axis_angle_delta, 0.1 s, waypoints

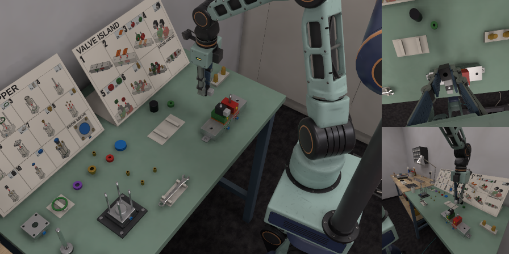R 447 -173 146, 1 0 -100, -2 -100 0, 24. Base. Camera 8 765 1115, 31 -59 -75, -89 -46 0

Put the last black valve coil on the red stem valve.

position: -7.0 -4.4 0.2; rotation: 0.03 0.09 -1.00 7.0; gripper: 1.6
base: 0.1 0.0 0.0
